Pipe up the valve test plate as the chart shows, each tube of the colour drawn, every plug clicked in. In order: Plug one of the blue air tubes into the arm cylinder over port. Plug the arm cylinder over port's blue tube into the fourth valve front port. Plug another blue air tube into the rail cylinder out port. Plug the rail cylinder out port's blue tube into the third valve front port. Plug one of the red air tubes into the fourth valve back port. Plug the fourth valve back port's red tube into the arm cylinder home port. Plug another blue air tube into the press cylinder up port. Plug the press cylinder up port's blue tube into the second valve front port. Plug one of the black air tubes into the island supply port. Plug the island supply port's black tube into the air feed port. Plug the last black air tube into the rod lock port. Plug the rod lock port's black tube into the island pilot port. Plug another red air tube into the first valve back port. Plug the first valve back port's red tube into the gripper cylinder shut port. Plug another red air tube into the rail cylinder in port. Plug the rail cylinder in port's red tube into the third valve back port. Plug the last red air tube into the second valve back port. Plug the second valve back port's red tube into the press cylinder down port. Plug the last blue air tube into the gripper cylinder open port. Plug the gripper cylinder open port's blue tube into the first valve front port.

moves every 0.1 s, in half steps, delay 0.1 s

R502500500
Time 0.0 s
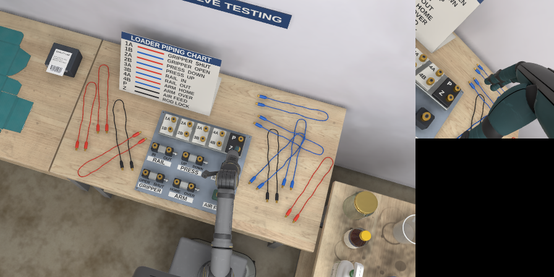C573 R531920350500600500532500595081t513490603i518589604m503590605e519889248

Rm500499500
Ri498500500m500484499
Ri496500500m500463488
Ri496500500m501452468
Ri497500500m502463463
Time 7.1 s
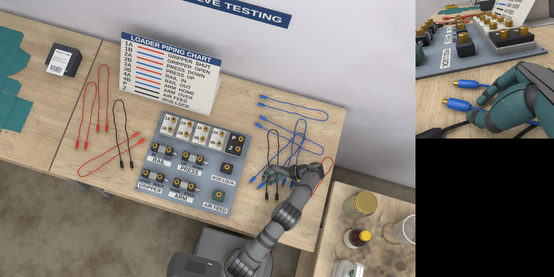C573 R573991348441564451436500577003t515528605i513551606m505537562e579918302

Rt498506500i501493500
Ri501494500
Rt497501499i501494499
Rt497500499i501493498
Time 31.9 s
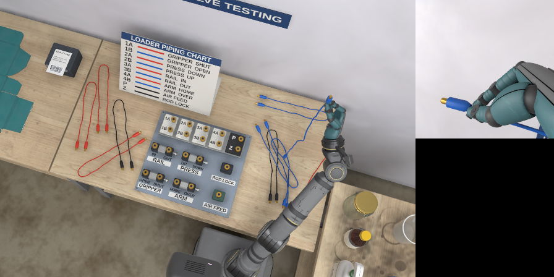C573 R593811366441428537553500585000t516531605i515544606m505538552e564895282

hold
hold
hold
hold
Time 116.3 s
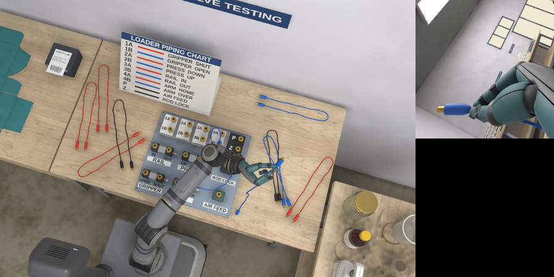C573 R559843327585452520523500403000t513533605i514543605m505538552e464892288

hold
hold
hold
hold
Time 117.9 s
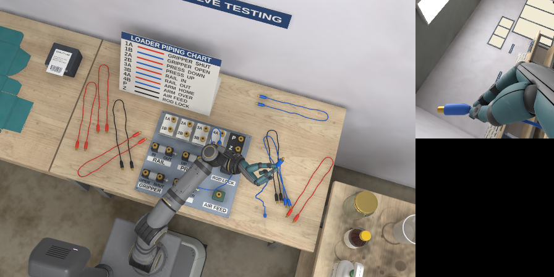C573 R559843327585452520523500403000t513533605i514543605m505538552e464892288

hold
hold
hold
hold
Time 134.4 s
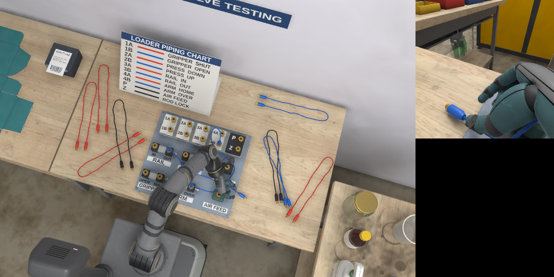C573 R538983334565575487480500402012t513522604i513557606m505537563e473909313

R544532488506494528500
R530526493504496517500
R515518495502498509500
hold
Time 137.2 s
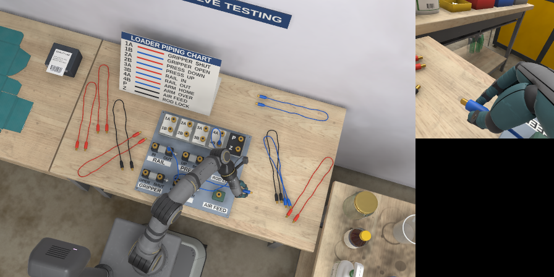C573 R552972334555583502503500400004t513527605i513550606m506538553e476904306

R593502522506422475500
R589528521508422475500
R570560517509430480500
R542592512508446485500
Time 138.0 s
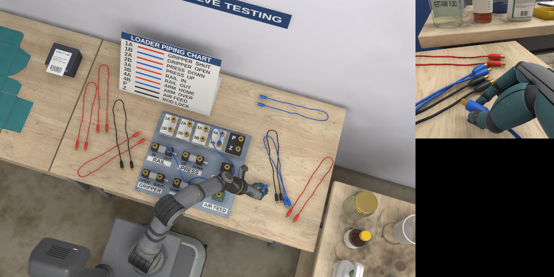C573 R570987340556571542560500420004t513527605i513550606m506538553e478904305

hold
R500504500
hold
hold
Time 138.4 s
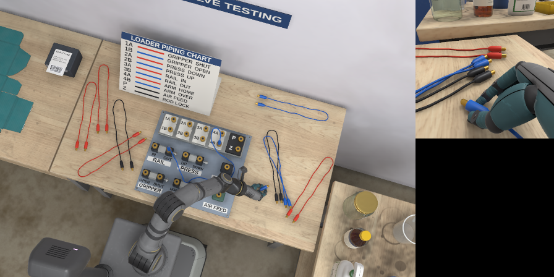C573 R570991340556571543560500420004t513527605i513550606m506538553e478907308

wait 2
Rt501504499i501496499
Rt499500500i500499500
Rt500499500i500501500
Rt500498500i500502500
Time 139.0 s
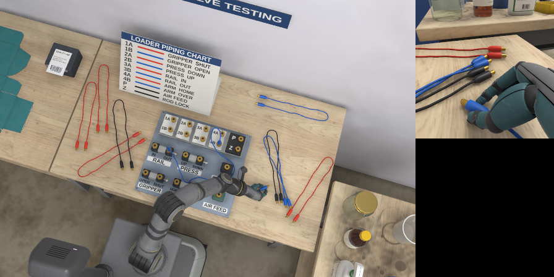C573 R570991340556571543560500420005t513527605i513551606m506538553e478907308

Rt500497500
Rt500497500i500503500
Rt499494500i499506500m500499503
Ri499505500m500500504
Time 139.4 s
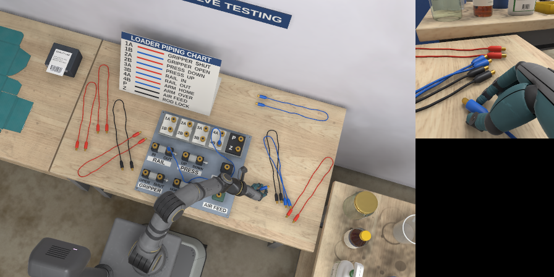C573 R570991340556571543560500420008t513524605i513553606m506538553e478907308

Rt500495499i500503499m500499506
Rm500500504
Rt500498500m500500502
Rt500502500m500500502
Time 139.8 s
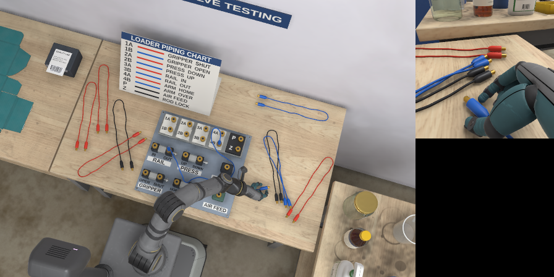C573 R570991340556571543560500420015t513519604i513557605m506537559e478907308

hold
Rt500504500
R500498500t500502500m499500502
R500496500
R500482500
R500460500m500500501
R488434499501510496500
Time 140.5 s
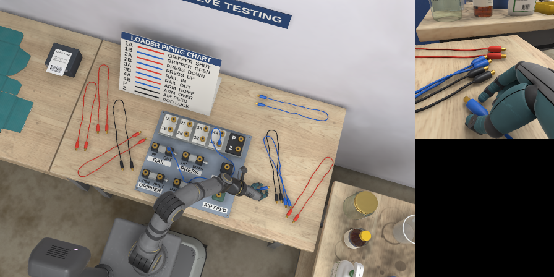C573 R570990340556571543560500420013t513522604i513557605m505537562e478906308

R463414493504528491500
R433426488507548487500t500504500i500496500
R412464483510562486500
R417508484507558487500
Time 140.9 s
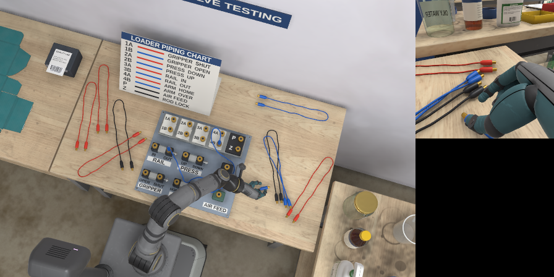C573 R566978339563568537551500414012t513522604i513557605m505537562e473901303

R445540491504540491500t500502499i500497499m500500499
R472546495t499500500i500499500m500499500
Rt500501500i500498500
Rt500505499i500495499m500500498
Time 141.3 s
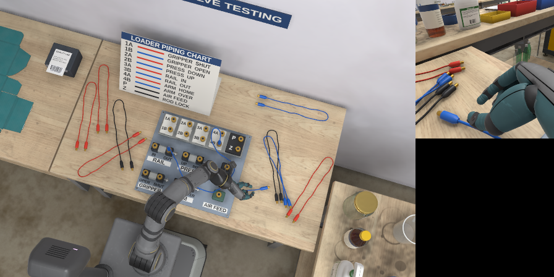C573 R556980336574563522529500404006t513526604i513553605m505537562e471903308

R500504500t501506499i501494499m500500497
Rt500499500i500501500m500501500
Rt499497501m500500502
R504500501t499496501i499504501m500500502
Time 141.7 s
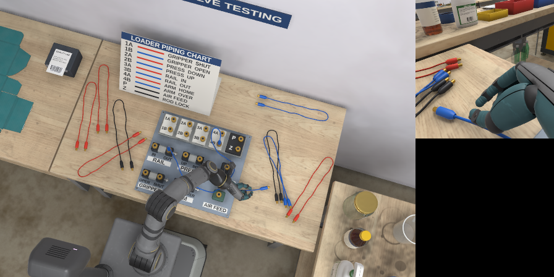C573 R555983336575563521527500404000t513530603i514548604m505536560e471904309

R510506502498502500500m500500501
R519512505498504500500
R529520509500506500500
R535526510500508500500
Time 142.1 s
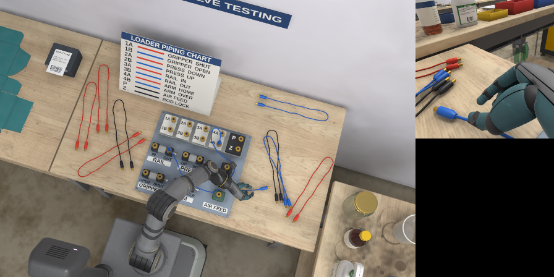C573 R556984336575563520526500403006t512526604i513552605m505537562e472905310

R535532510500508498500
R533534510
R523530508500504500500
R515524506500502500500
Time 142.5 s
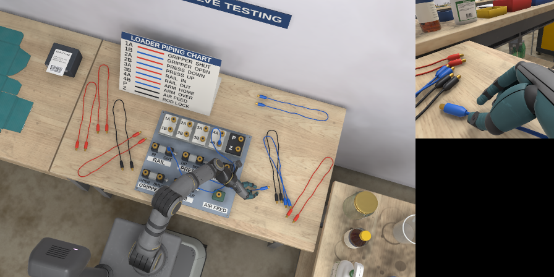C573 R562989338576562517522499402006t512526604i513552605m505537562e476911314

R508514502
hold
hold
Rt499502500i500498500
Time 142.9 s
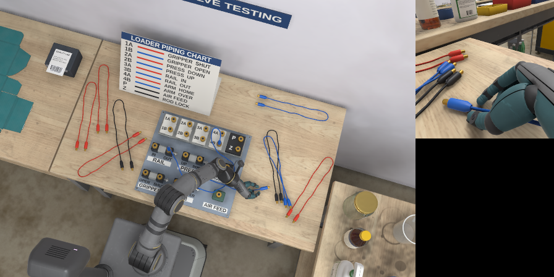C573 R564991338577562516521499402006t514526604i513552605m505537562e477914316

Rt499504500i500496500
hold
Rt499504500i500495500
Rt499504500i501495500
Rt499504500i501495500
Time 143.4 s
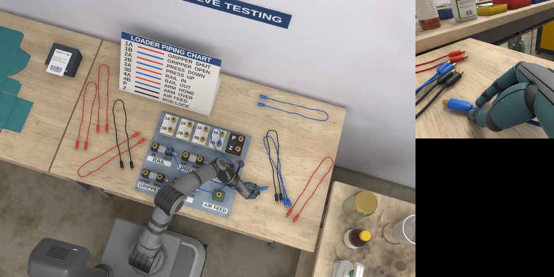C573 R564991338577562516521499402001t514530604i513549606m505537562e477914316

Rt499504500i501494499
Rt498504500i500494499
Rt498505500i500494499
Rt498506500
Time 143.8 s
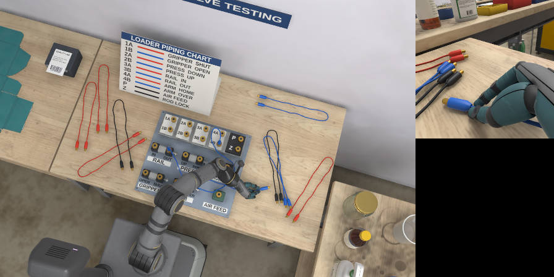C573 R564991338577562516521500402000t514532605i514546606m505537562e477914316

Rt499506498i501493498
Rt499511496i502488496m500500498
Rt500513495i503485495m500500497
hold
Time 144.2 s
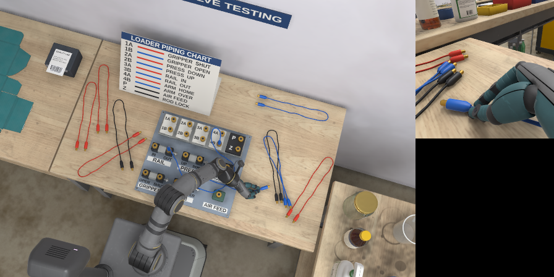C573 R564991338577562516521500402000t514532606i514545606m505537561e477914316

Rm500500497
Rm500500497
hold
Rm500500497
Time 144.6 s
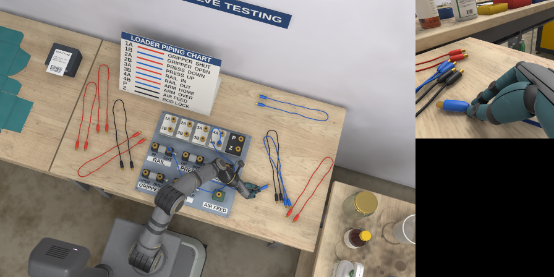C573 R564991338577562516521500402000t517532606i517544606m505537557e477914316

hold
R500488500m500500498
R500462500m500500498
R500428500
R500394500t496511496i498490496m500501498
R500368502499496504500t496509497i497492497m500501500
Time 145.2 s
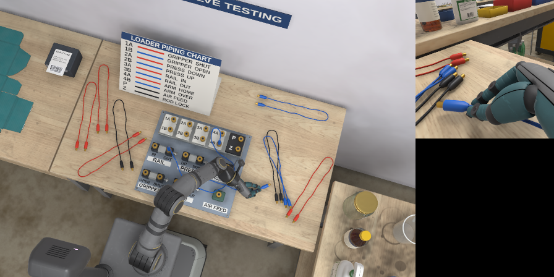C573 R564989338576562516521499402000t517532606i517544606m505537554e477911314

R497350505497488512500m500500502
R485350513493474521500
R469362526488460534500i501492498
R450386544482448543500m500500501
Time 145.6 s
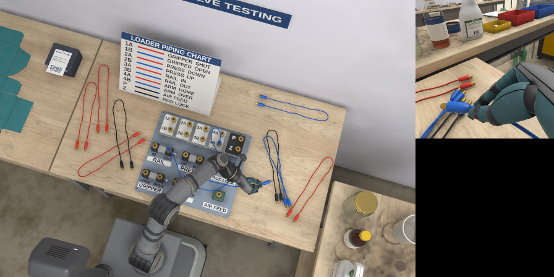C573 R563965339572566519526500403000t514532606i514544606m505537555e473901304

R434414562478442548500t499510497i502491497
R418442577472440547500t499511496i502489496
R407466587468438546500t499508497i501491497
R400482593463438543500
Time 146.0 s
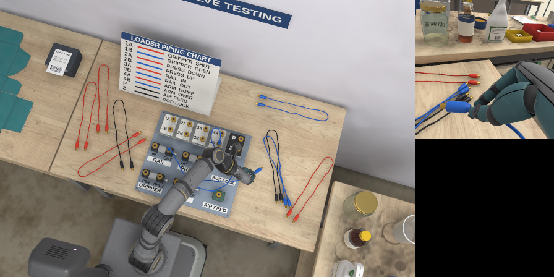C573 R555951346550582528550499413000t514532605i514545606m505537556e469895295

R397492597461438542500t499508498
R396496599458438537500m500500501
R396498601455438534500
R396500599452438530500t499509497i502490497
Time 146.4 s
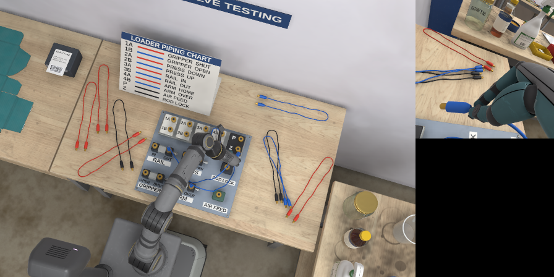C573 R535948363517596520579499438000t514532605i514545606m505537556e468897299

R398500599449438525500t499508497i502491497
R404502590448438520500
R415504580447438516500
R431528564452446511500
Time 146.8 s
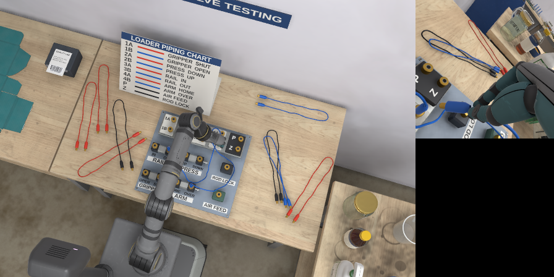C573 R518948378499600495595499469000t515531606i514544606m505537557e469905311

R454566545463458508500
R476590525477474503500
R489592510e493510511
R498568501
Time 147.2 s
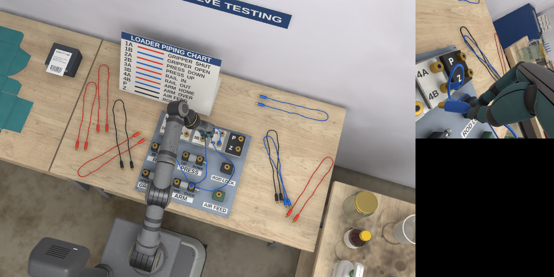C573 R509956386498596472600500495000t515531606i515544606m505537557e468915321

R500538500
hold
hold
hold
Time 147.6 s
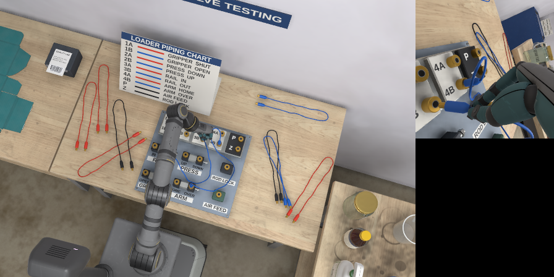C573 R508964386499595470600500497000t515531606i515544606m505537557e467916321

hold
hold
hold
hold
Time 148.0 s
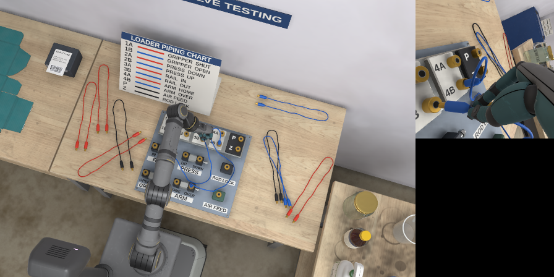C573 R509964386499595470600500497000t515531606i515544606m505537557e467916321

hold
R502502500
R501504502
R501508502
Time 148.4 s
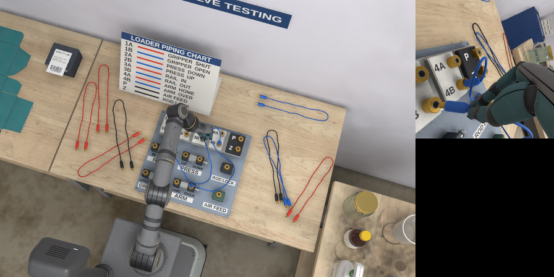C573 R509964386499595470600500497000t515531606i515544606m505537557e467916321

R500508500
R500510500
R500508498
R500508500
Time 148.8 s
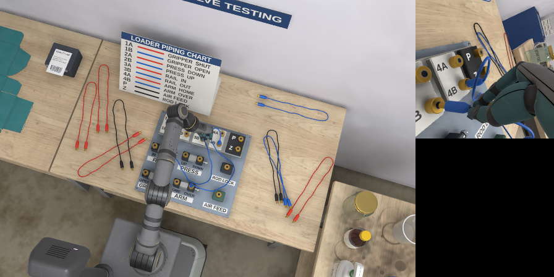C573 R509966386499595470600500497000t515531605i515544606m505537557e467916322

R500508500
hold
hold
R501504502t499510497i501492497
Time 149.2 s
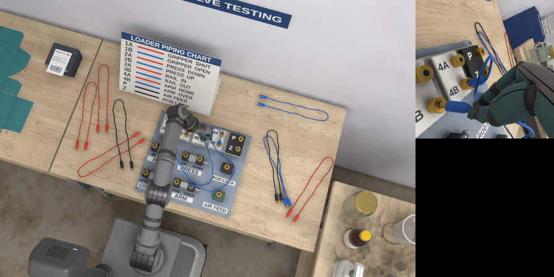C573 R509967386499595470600500497000t515531605i515544606m505537557e467916322

Rt499511497i501491497m500500499
Rt499513496i501490496
Ri501489496m500500498
Rt499514495i502488495m500500498
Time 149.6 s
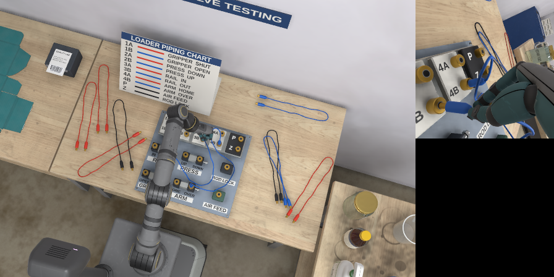C573 R509967386499596470600500497000t515531606i514543606m505537556e467917322

Rt500514495i503487495m500500498
Ri502487495m500501498
R499502504t499513496i501488496
R496500507t500509497i499492497
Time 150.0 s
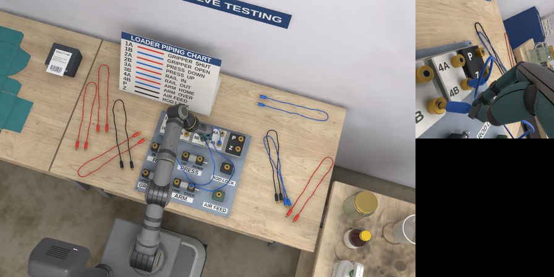C573 R509967387499595470600500497000t513534605i516543605m505537554e467917322

R495496511t502506498i501495498m500499501
R494496517m500499502
R494498517m500499503
R496502518
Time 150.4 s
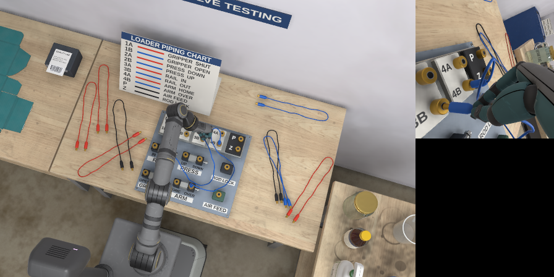C573 R508967388499595470600500497000t512534605i514542605m505537554e467918323

R498502510518500500500m500500502
R500504500541500500500
R499502494545500501500
R498504491t501507498i501494498
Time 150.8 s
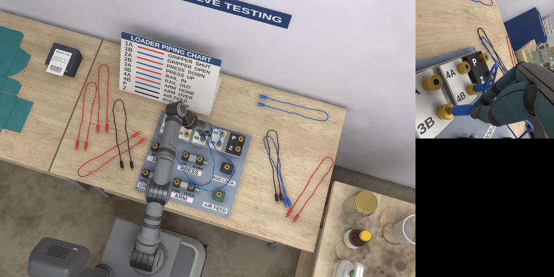C573 R508967391500597477600500497000t512534605i514542605m505537557e467917322

R497504497514500501500
Ri501493498m500500499
hold
hold
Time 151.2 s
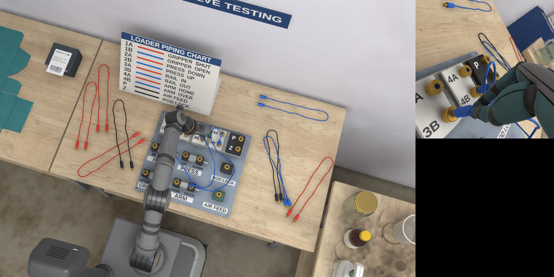C573 R507967390499600491600500497000t512534605i514542605m505537557e467909316

hold
hold
R499506504
R498510508
R498514508
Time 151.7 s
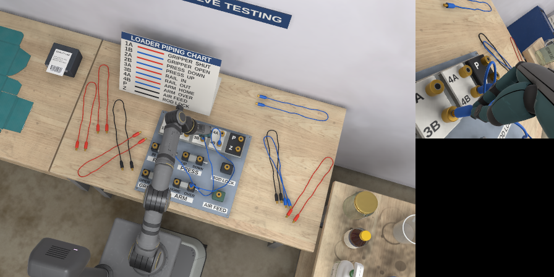C573 R507967390499600491600500497000t512534605i514542605m505537556e467909316

R499520506
R500524502
R500528502
R500528500t502508498
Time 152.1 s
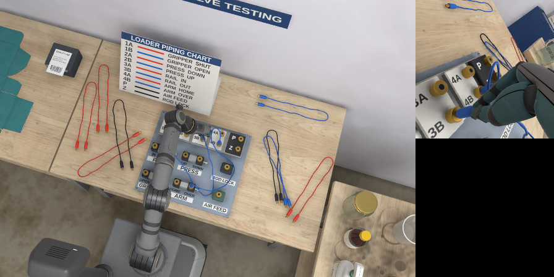C573 R507968391500600492600500497000t511534605i514541605m505537556e467910317

R501532502
R501532502
hold
hold
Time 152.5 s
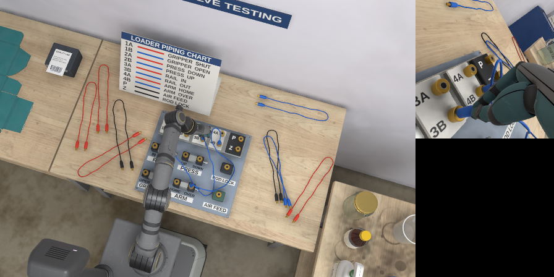C573 R507969391500600492600500497000t511534605i514542605m505537556e467911317

hold
R500516500
R500510500t502504498i500498499m500500501
R500502500t502497499i500505500m500500504
R501494502t502500499i500502500m500500505
R501478515t502495500i499510501m500500505
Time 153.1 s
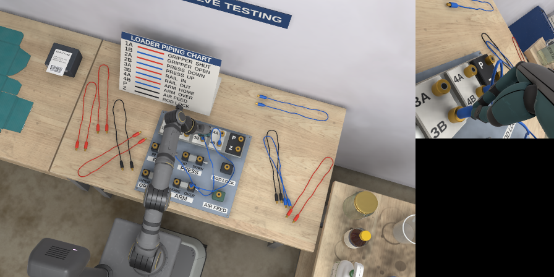C573 R507969391500600492600500497000t511534605i514541605m505537556e467911317

R504460526t501491500i498519500
R513432524502504500500t501491500i498523498
R527418507502508500500t500493500i499511498
R555432466504518499500i500502499
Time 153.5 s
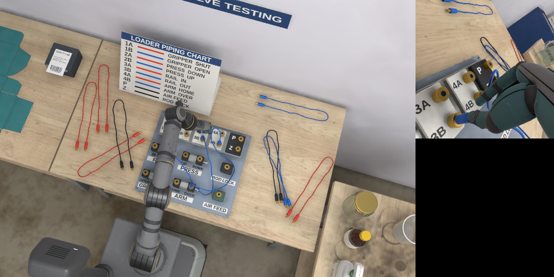C573 R507965394499600491600501497004t513527604i513551607m505537562e467913319

R581460427504528499500
R601484397507532498500i500497501e521442437
R608496384509532498500e518442432
R609498380509530498500
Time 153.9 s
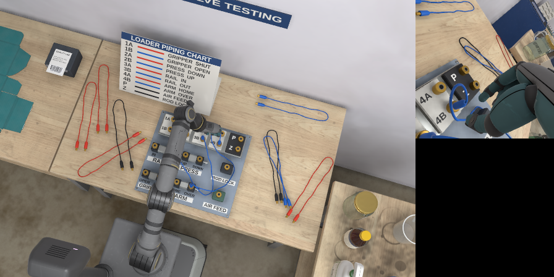C573 R516955389499600493599500486013t513522604i513558605m505537562e470910315

R609500380509528498500
R608500382509526496500
R608500382511522496500
R608500382512522495500
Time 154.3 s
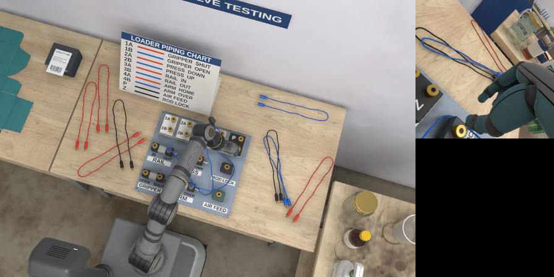C573 R535955368499600499595500469012t513522604i513557606m505537562e473902304

R608500382514520495500
R608500384514518493500
R608500382514518493500
R606500382514516491500
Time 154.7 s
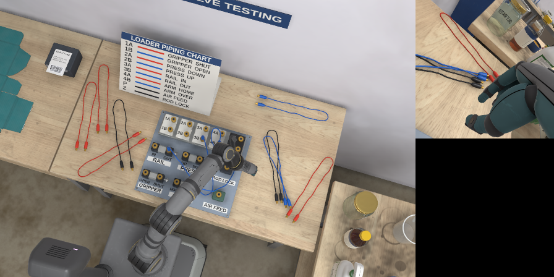C573 R553955349502600507591501458012t513522604i513557606m505537562e475898296

R606500382516516492500
R606500383517514490500
R606502383519514488500
R606508383522514485500
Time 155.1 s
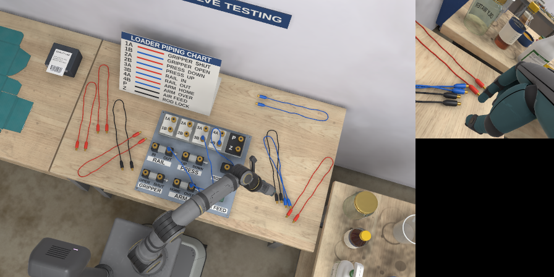C573 R570955330508599515587501450012t513522604i513557606m505537562e479897290

R602520384527512482500
R585552401527510480500e533508465
R566588423525508481500e536512472
R538614454518506486500
